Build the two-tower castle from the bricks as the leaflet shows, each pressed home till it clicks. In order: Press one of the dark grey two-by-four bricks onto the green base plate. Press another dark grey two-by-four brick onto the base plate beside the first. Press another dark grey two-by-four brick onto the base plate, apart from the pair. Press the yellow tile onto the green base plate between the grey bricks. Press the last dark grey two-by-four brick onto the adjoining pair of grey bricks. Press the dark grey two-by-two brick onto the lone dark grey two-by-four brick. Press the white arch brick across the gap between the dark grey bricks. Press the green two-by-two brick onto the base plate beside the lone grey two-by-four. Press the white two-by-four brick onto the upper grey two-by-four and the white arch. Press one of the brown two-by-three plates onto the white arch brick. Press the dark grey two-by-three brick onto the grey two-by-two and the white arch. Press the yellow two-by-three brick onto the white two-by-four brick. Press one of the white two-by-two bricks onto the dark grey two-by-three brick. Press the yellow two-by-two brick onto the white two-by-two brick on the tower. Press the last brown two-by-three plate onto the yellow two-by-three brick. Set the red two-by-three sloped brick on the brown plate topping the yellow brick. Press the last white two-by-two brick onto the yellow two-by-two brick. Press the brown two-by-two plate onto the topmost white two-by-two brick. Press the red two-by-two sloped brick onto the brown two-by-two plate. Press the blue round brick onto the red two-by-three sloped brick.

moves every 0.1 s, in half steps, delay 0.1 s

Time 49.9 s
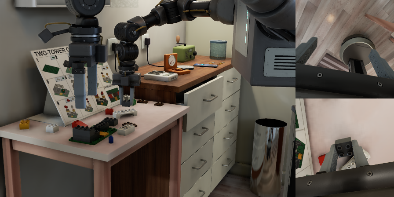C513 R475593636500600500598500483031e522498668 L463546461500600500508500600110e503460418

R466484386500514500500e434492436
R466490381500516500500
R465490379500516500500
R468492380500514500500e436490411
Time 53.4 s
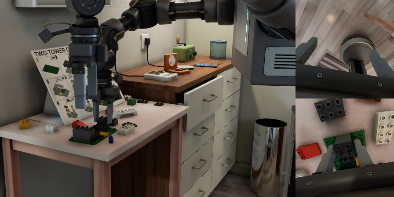C513 R459595581500600500592500460041e494501624 L463546461500600500508500600110e503459418

R511450528500512500500e509446529
R520448552500522500507e519446555
R531460578500530500500e532466576
R536480596500534500500e541486587
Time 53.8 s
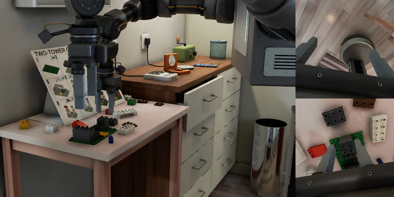C513 R462585588499600500587501450048e498491635 L463546461500600500508500600110e503460418

R539496601500536500500e547498590
R539506601499538498500e551504589
R538512599499538498500
R536522596500536500500
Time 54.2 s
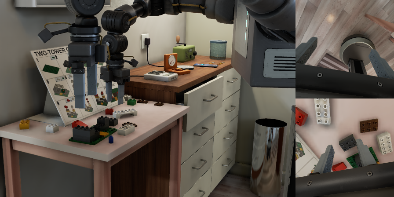C513 R470584610500600500570500429048e509492653 L463546461500600500508500600110e503459418

R532530582500530500500
R526536563500524500500
R514536538502516499500
R506532517502508499500
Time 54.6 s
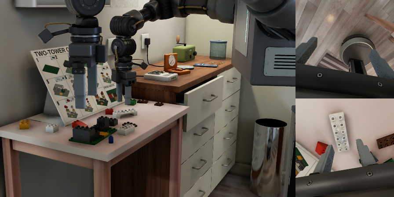C513 R476591626500600500554500416048e517497663 L463546461500600500508500600110e503460418

R501518502
R502506499500502500500
R500500500
hold
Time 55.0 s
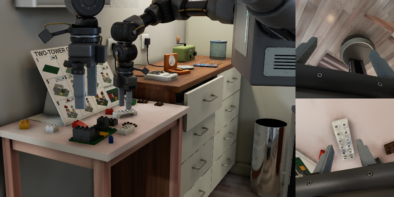C513 R477594626500600500552500415048e517498663 L463546461500600500508500600110e503460418

R500502500
R499516498
R499532498
R500536500
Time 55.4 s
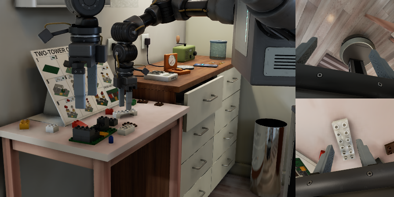C513 R477596626500600500552500415048e516500663 L463546461500600500508500600110e503460418

R501530502500498500460
R500518500500498500460
R501508497500500500460
R499502498500500500460
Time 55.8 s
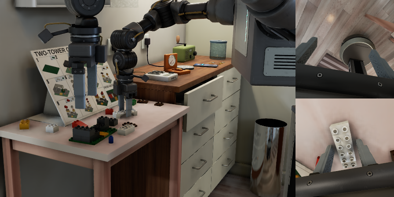C513 R477602626500600500553500415037e516503662 L463546461500600500508500600110e503460418

R500500500500500500469
Re500492500
hold
hold
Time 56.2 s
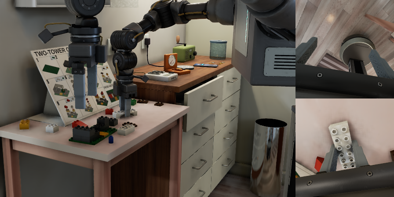C513 R477602626500600500553500415031e516502662 L463546461500600500508500600110e503460418

hold
R498480496
R496458486500496500500
R485448459500488500500
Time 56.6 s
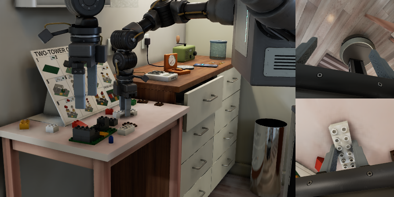C513 R476599626500600500553500415031e516500662 L463546461500600500508500600110e503460418

R474452431500480500500
R463460407500474500500
R457468396500470500500e442474419
R458472392500468500500
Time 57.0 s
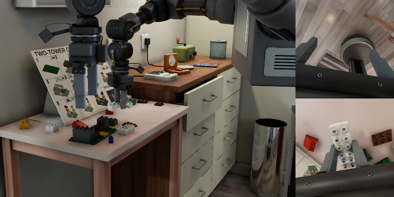C513 R470590610500600500565500424031e506495649 L463546461500600500508500600110e503460418

R457474390500466500500
R458476389500466500500
R458478392501468502500
R460484402501472502500
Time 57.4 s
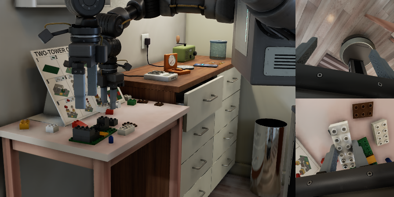C513 R461585587500600500582500442031e496492628 L463546461500600500508500600110e503459418

R464490411498474501500
R472502427498480501500
R478514444500486500500e487504435
R486522467500490500500
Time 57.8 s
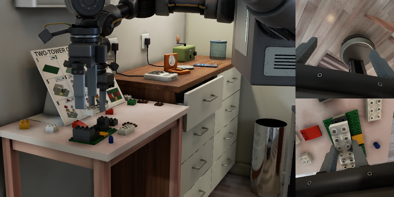C513 R454584570500600500590500457031e491492611 L463546461500600500508500600110e503460418

R493524486
R498520496
R501514502
hold
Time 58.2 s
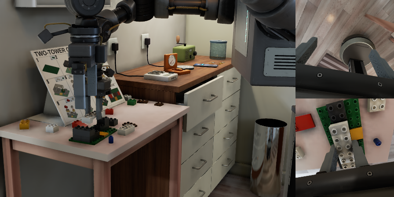C513 R453588567500600500592500460031e491495608 L463546461500600500508500600110e503460418

R500502500500498500500
hold
hold
R500510500
